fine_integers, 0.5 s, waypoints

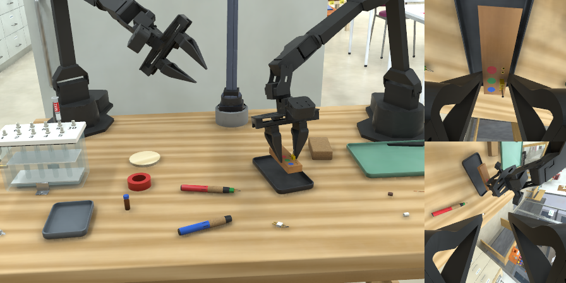R 348 -42 253, 21 76 -61, -4 63 78, 37. L 353 161 58, 23 11 -97, -39 92 1, 33. Camera 1312 124 530, -90 -13 -41, -13 99 -3
34786,-4192,25326,778,26487,12667,3714,35251,16138,5834,-5723,28362,926,3289

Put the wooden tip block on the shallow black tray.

34792,-4176,25337,794,26476,12678,3714,35500,15632,3207,-5784,28340,931,2289
